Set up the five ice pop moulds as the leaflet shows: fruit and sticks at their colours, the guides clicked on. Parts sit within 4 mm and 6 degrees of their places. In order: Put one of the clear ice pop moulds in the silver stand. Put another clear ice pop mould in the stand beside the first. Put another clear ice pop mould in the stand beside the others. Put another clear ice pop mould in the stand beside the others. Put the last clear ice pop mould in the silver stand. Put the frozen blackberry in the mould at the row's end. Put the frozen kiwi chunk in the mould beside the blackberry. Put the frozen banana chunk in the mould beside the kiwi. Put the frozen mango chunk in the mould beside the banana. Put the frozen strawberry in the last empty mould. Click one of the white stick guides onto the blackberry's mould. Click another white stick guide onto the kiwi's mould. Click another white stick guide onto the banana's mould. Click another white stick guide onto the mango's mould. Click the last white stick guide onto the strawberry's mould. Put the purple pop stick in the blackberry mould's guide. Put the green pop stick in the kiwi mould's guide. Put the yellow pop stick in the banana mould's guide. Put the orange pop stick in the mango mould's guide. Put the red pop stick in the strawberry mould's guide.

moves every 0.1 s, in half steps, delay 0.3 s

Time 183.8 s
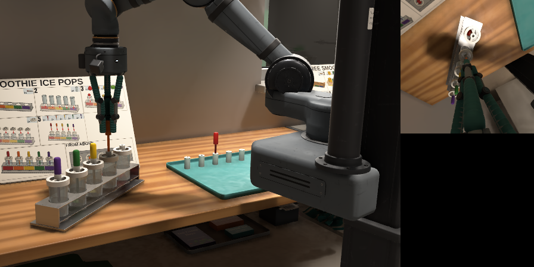C512 R442564554500600500578500562013e499478541

R500516500
hold
hold
hold
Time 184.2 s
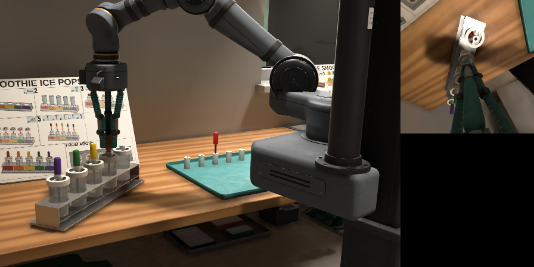C512 R443573554500600500578500562016e498482543

hold
R500496500
R500480500
R502458502500500500506
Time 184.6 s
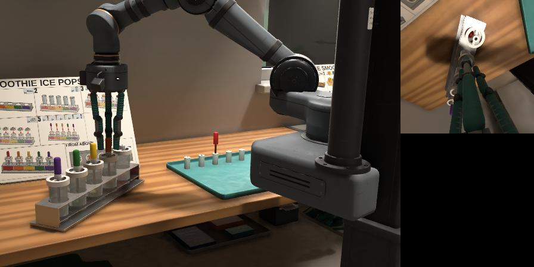C512 R443573554499600500578501562028e498482543

R507428507
R517406516
R536416533
R556444550
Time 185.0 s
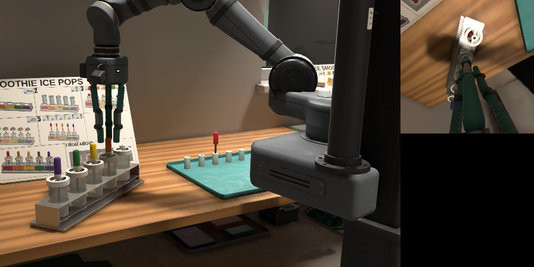C512 R443566554499600500578501562030e499480542

R576484569
R588516581
R594530584
R596532584
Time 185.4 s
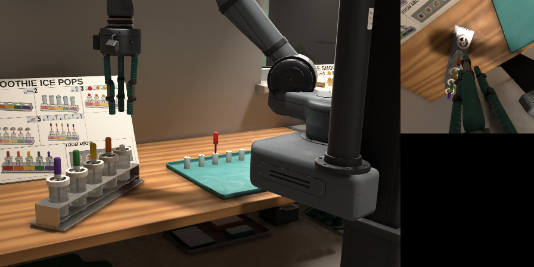C512 R452551562499600500578501562034e507473544

R596532584
R594532584
R594532584
R595532586
